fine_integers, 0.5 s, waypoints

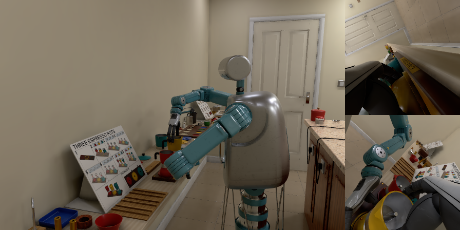R 437 -47 180, 0 0 -100, 6 100 0, 76, tips 15 3 125, 24 94 126, 6 94 125. L 434 -45 43, 89 -29 -34, 31 95 0, 76, tips 14 -1 125, 24 -94 126, 6 -91 125. Base. Camera -18 1403 551, 30 -94 -16, -95 -31 0
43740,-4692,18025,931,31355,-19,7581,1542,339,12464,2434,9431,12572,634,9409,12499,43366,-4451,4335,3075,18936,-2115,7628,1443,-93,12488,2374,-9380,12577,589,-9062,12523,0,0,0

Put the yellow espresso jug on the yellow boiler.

44017,-4846,16848,1079,31261,1,6100,1736,4203,11899,2286,7469,12610,641,7392,12220,43397,-4483,4315,3088,18936,-2108,6137,1644,-4097,11989,2175,-7284,12577,689,-7065,12224,-4,2,0
